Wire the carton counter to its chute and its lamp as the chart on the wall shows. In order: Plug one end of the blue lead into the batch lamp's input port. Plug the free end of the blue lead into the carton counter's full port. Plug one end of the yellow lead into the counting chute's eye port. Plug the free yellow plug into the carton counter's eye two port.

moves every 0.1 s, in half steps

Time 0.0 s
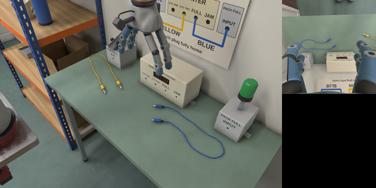C543 R505584379500600500430500571126t518426647i518574647m482574647r482426647e415495366

hold
B502500494
B505500479
B510500463
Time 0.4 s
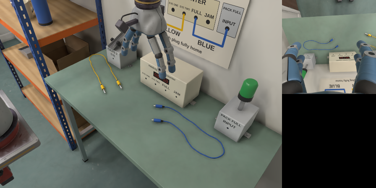C543 R508584373500600500433500574126t518426647i518574647m482574647r482426647e417495364

B512500456
B511501461
B506501476
hold
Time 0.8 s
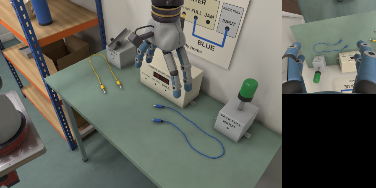C543 R516585358500600500440500580126t518426647i518574647m482574647r482426647e425496358

hold
hold
hold
hold
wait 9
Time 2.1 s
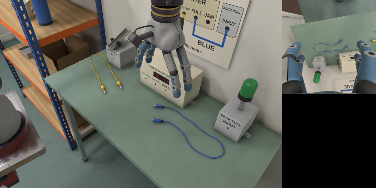C543 R516584359500600500440500580126t518426647i518574647m482574647r482426647e425495358

R500502500500506500500t500504500i500496500m500496500r500504500
R501506503500514500500t500507500i500493500m500493500r500507500
R502514507500532500500t500510500i500490500m500490500r500510500
R502522511500552500500t500510500i500490500m500490500r500510500
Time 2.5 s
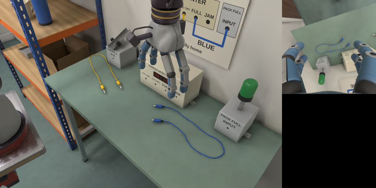C543 R516586359500600500450500587117t518433647i518566647m482566647r482434647e426496358

R505534517500566500500t500509500i500490500m500490500r500510500
R505544521500572500500t500506500i500490500m500490500r500510500
R506550524500574500500t500505500i500489500m500489500r500511500
R506550525500576500500t500505500i500489500m500489500r500511500
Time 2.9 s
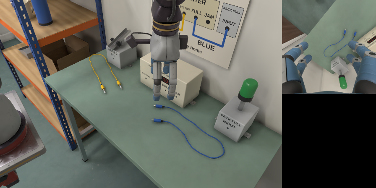C543 R517595364500600500499500600094t518443647i518554647m482554647r482446647e429497359

R507552526500576500500t500507500i500489498m500489498r500511498
R506552525500576500500t500508499i500489493m500489493r500511493
R506552525500576500500t500508499i500489489m500489489r500511489
R506550525501574498500t500508497i500490486m500490486r500510486
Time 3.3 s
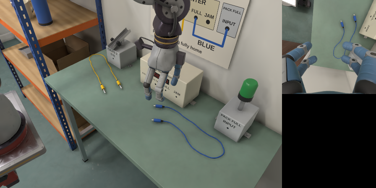C543 R518606369500600500553500585070t518453646i518538641m482538641r482462641e435500362

R506552524501574498500t500509494i500490490m500490490r500510490
R506552524500576500500t500509490i500490494m500490494r500510494
R507552526500576500500t500509487i500496498m500496498r500504498
R507550526500576500500t500509491i500497500m500497500r500503500
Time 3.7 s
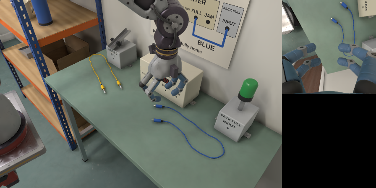C543 R520618375500600500592500538045t518466634i518527630m482527630r482473630e441503364

R506552525500576500500t500509495i500498500m500498500r500502500
R506552525500574500500t500506500i500499500m500499500r500501500
R506552525501574498500t500500502i500492498m500492498r500508498
R506552524501576498500t500502499i500499500m500499500r500501500
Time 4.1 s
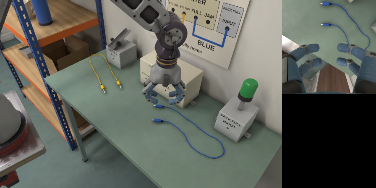C543 R522629381500600500599500483035t518472633i518523630m482523630r482477630e448508367

R506550525500576500500t500505497i500495498m500495498r500505498
R507552526500576500500t500503498i500503501m500503501r500497501
R507552526500574500500
R508552524500574500500i500503501m500503501r500497501
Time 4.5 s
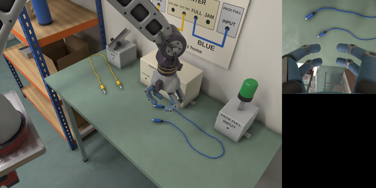C543 R523641386499600500575501434033t518475630i518524630m482524630r482476630e455513371

R506550525501576498500
R506552524499576497500
R504552523498576499500
R506552519500574500500
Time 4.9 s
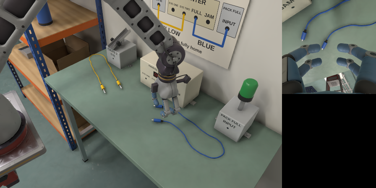C543 R524650391500600499535500406034t518475630i518525630m482525630r482475630e461520375

R503548514501570498500
R502546507500564500500
R501538504500546500500
R499530502500526500500
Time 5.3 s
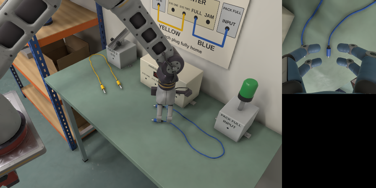C543 R525661393500600500488500401034t518475630i518525630m482525630r482475630e466526377

R500516500501512498500
R500508500
R500502500
hold
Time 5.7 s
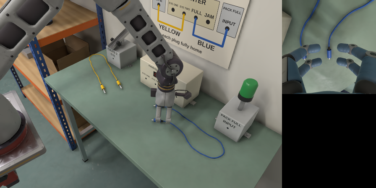C543 R525663393500600500485500401034t518475630i518525630m482525630r482475630e467527378

hold
R500512500t500503500i500498500m500498500r500502500
R499524502t500502500i500499500m500499500r500501500
R499534504t500504499i500495498m500495498r500505498
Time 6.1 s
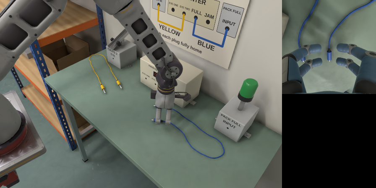C543 R525666393500600500485500401031t518477630i518524630m482524630r482476630e468528378

R499534502t500501500i500499500m500499500r500501500
R499530502t500499500i500499500m500499500r500501500
R500518500t500503498i500494498m500494498r500506498
Rt500500501i500499501m500499501r500501501
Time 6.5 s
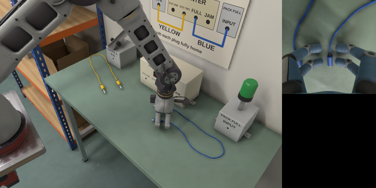C543 R525671393500600500485500401027t518478630i518521630m482521630r482479630e471532379

R500502500t500501500i500498500m500498500r500502500
Rt500499501i500502501m500502501r500498501
Ri500501501m500501501r500499501
hold
R500502500
R500504500
R500506500
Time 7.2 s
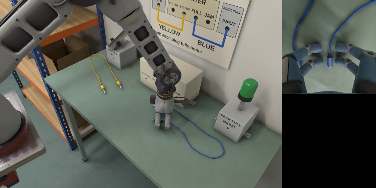C543 R525672393500600500485500401026t518479630i518521631m482521631r482479631e471533379

R500506500
hold
R500504500
R500506500
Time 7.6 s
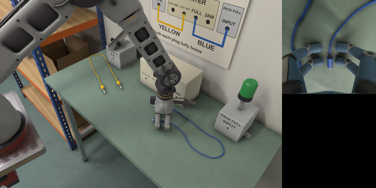C543 R525673393500600500485500401026t518479630i518521631m482521631r482479631e471533379

R500506500
R500500500
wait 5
Rt500503500i500497500m500497500r500503500
R500500500500498500500t500505500i500495500m500495500r500505500
Rt500505500i500495500m500495500r500505500
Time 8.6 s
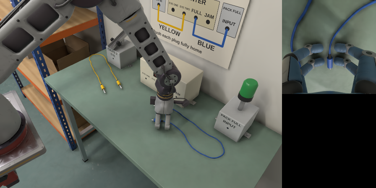C543 R525673393500600500486500401019t518482630i518518631m482518631r482482631e472533379

Ri500495500m500495500r500505500
Rt500503500i500495500m500495500r500505500
Ri500495500m500495500r500505500
Rt500503500i500495500m500495500r500505500
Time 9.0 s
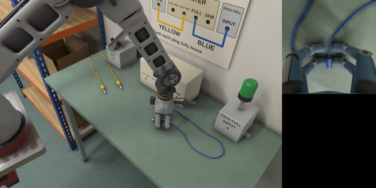C543 R525673393500600500486500401011t518486630i518513631m482514631r482486631e471533379

R500502500t500503501i500495500m500500499r500500499
Rt500504500i500495500m500500499
Rt500504500i500495500
Rt500504500i500495500
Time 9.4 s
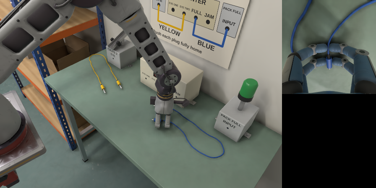C543 R525673393500600500486500401001t518490631i518507631m482514631r482486631e472533379

Rt500504500i500495500
Rt500504500i500494500
Rt500500499i500498499
R500502500499500502500t500506496i500490494m500491496r500509496
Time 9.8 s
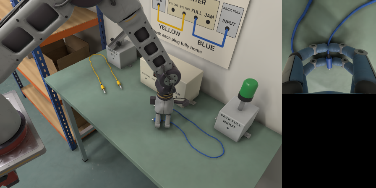C543 R525673393500600500486500401000t518491632i518506632m482514631r482486631e471533379

Rt500511491i500483487m500483490r500517490
R500502500t500515489i500478482m500478485r500522486
Ri500478483m500479486
Rm500480487
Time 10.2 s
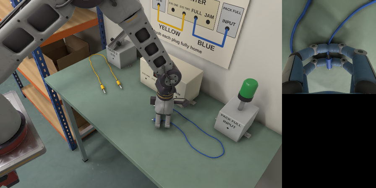C543 R525673393500600500486500401000t518492630i518505630m482511629r482488629e472533379

hold
R500498500
R500492500
R500478500500498500500
R500460500500496500500
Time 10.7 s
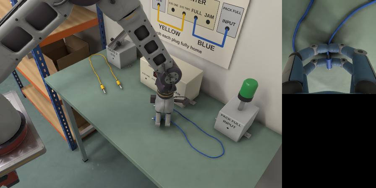C543 R525670393500600500487500401000t518492630i518505630m482511629r482488629e471532379

R505448498500484500500
R508446495500466500500
R514454490500450500500
R522472487500438500500
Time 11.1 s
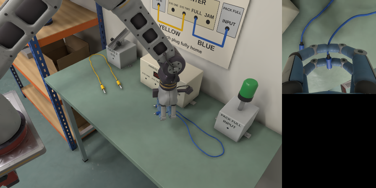C543 R527659392500600500515500401000t518492630i518505630m482511629r482488629e466526377

R525488484500432500500
R528496482499430502500
R530498481500430500500
R531502479500430500500
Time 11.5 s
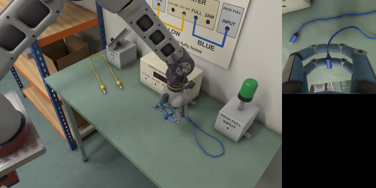C543 R532659388500600500557500418000t518492630i518505630m482511629r482488629e468528375

R529500479500430500500
R530502481500428500500
R528500481500428500500
R528500481500430500500
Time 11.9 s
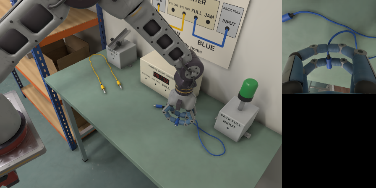C543 R539658383500600499593500463000t518492630i518505630m482511629r482488629e471531372

R531500479500430500500
R530502481500430500500
R530500481500430500500
R530498481500428500500
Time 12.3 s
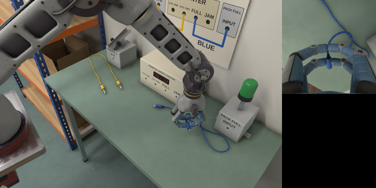C543 R545659380500600500600500508000t518492630i518505630m482511629r482488629e474534370

R529500479500428500500
R528500481500430500500
R530500481500430500500
R531502479500430500500
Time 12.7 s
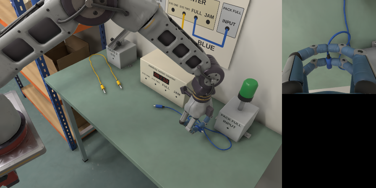C543 R551658376500600500582500557000t518492630i518505630m482511629r482488629e477538368

R531500479500430500500
R528500481500428500500
R528500481500428500500
R529500479500430500500
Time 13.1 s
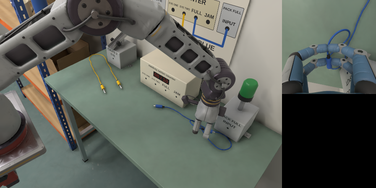C543 R558658371500600500537500593000t518492630i518505630m482511629r482488629e480542365

R531500479501430498500
R530502481500430500500
R530500481500428500500
R530502481500428500500
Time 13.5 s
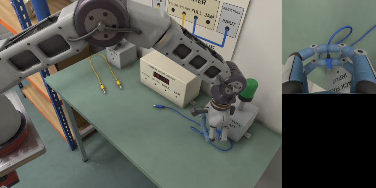C543 R564659367500600500492500600000t518492630i518505630m482511629r482488629e483548363

R528502482501430498500
R523512485500430500500
R519516488500436500500
R512522491500446500500
